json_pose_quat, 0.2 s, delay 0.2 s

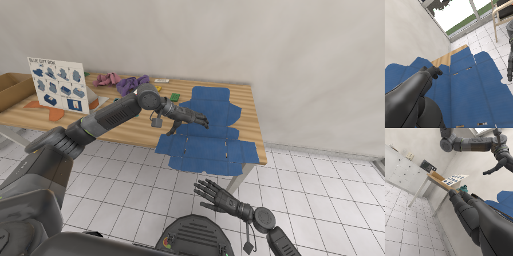R 249 -23 701, 15 63 -76, 29 71 64, 29, tips 55 104 74, 26 143 97, 4 153 102, -18 144 97, -40 123 85. L 447 96 934, 2 -7 -100, -34 94 -8, 96, tips 15 36 107, 21 -130 107, 4 -130 108, -12 -131 105, -30 -124 85. Base. Head 10 45. Camera 100 14 1358, 66 12 -74, 17 -99 -1
{"right": {"position": [0.249, -0.023, 0.701], "rotation": [0.017, 0.166, 0.924, 0.344], "gripper": 0.029, "thumb": [0.055, 0.104, 0.074], "index": [0.026, 0.143, 0.097], "middle": [0.004, 0.153, 0.102], "ring": [-0.018, 0.144, 0.097], "little": [-0.040, 0.123, 0.085]}, "left": {"position": [0.447, 0.096, 0.934], "rotation": [0.003, -0.175, 0.984, -0.039], "gripper": 0.096, "thumb": [0.015, 0.036, 0.107], "index": [0.021, -0.130, 0.107], "middle": [0.004, -0.130, 0.108], "ring": [-0.012, -0.131, 0.105], "little": [-0.030, -0.124, 0.085]}, "base": [0.000, 0.000, 0.000], "head": [0.168, 0.781]}

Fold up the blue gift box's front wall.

{"right": {"middle": [0.005, 0.153, 0.102]}, "left": {"position": [0.453, 0.089, 0.929], "rotation": [0.003, -0.153, 0.988, -0.031], "thumb": [0.015, 0.028, 0.113], "index": [0.021, -0.121, 0.114], "middle": [0.004, -0.122, 0.115], "ring": [-0.012, -0.124, 0.111], "little": [-0.029, -0.118, 0.092]}, "head": [0.165, 0.780]}
